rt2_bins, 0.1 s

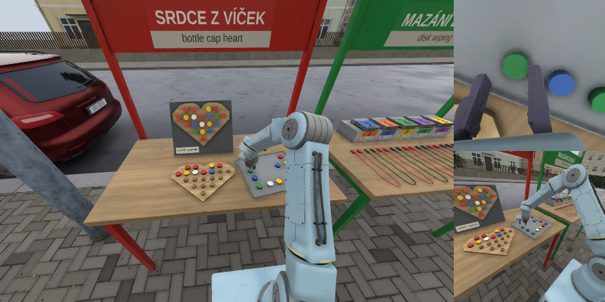R 630 -36 56, 24 -25 -94, -71 -71 1, 42. Base. Camera 26 176 659, 78 -8 -62, -10 -100 0

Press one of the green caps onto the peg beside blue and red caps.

0 128 128 128 128 128 128 108 128 128 128
